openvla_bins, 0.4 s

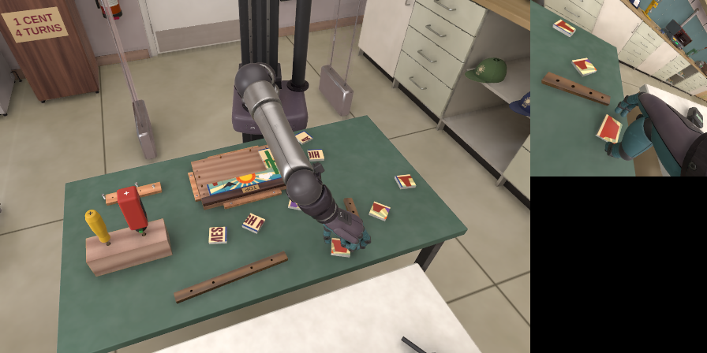R 199 167 931, 0 69 73, 99 11 -11, 58, tips 15 11 124, 24 83 125, 6 84 125, -10 40 66, -22 40 59. Base. Camera 1675, 0 -69 -73

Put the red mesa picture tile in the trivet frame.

128 134 134 128 128 128 154 128 128 128 128 128 128 128 128 128 128 128 128 128 128 128 128 128 128
